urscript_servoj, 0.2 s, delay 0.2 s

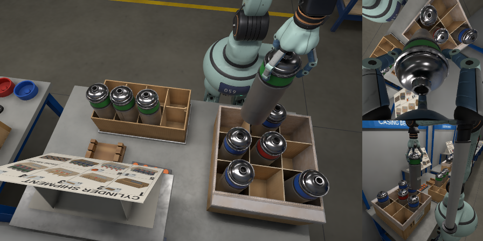R joints -9 -11 101 0 85 -8, 333 49 607, 0 0 -100, 96 29 0, 90, tips 0 -55 147, 45 26 147, -45 25 147. Torso joints 322. Base. Camera 792 -156 1083, -47 -7 -88, -16 99 0
servoj([-0.1547, -0.1843, 1.7653, -0.0061, 1.4921, -0.1413])
rq_move(93)
set_thumb([0.000, -0.055, 0.147])
set_index([0.045, 0.026, 0.147])
set_middle([-0.045, 0.025, 0.147])
set_torso([0.322])
set_base([0.000, 0.000, 0.0000])

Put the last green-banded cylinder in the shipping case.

servoj([0.2039, -0.2191, 1.8605, 0.0068, 1.4339, -0.4914])
rq_move(120)
set_thumb([0.000, -0.034, 0.144])
set_index([0.015, 0.009, 0.140])
set_middle([-0.015, 0.009, 0.140])
